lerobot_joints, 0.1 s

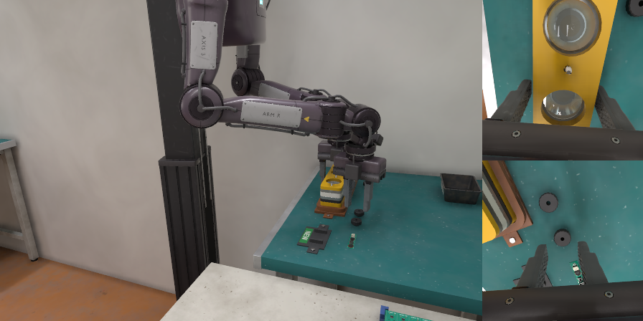R joints -12 3 -14 96 0 -84 -48, 375 -149 58, 0 0 -100, 89 -46 0, 36. L joints -8 1 -38 89 29 -81 87, 338 27 44, 0 0 -100, 98 -22 0, 74. Torso joints 902. Base. Camera 278 -992 446, -21 93 -31, 98 20 -5
{"right_j1.pos": -11.7, "right_j2.pos": 3.0, "right_j3.pos": -13.8, "right_j4.pos": 96.2, "right_j5.pos": -0.2, "right_j6.pos": -84.0, "right_j7.pos": -48.0, "right_grip.pos": 33, "left_j1.pos": -7.7, "left_j2.pos": 0.6, "left_j3.pos": -38.2, "left_j4.pos": 88.8, "left_j5.pos": 28.6, "left_j6.pos": -81.2, "left_j7.pos": 87.1, "left_grip.pos": 67, "t1.pos": 901.9, "forward.pos": 0.0, "left.pos": 0.0, "turn_left.pos": 0.0}

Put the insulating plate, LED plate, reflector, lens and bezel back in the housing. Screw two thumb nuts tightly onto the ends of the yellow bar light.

{"right_j1.pos": -11.8, "right_j2.pos": 3.0, "right_j3.pos": -13.8, "right_j4.pos": 96.3, "right_j5.pos": -0.2, "right_j6.pos": -84.0, "right_j7.pos": -48.0, "right_grip.pos": 33, "left_j1.pos": -7.6, "left_j2.pos": 1.1, "left_j3.pos": -38.6, "left_j4.pos": 89.8, "left_j5.pos": 29.0, "left_j6.pos": -82.1, "left_j7.pos": 87.2, "left_grip.pos": 67, "t1.pos": 901.9, "forward.pos": 0.1, "left.pos": 0.1, "turn_left.pos": 0.0}
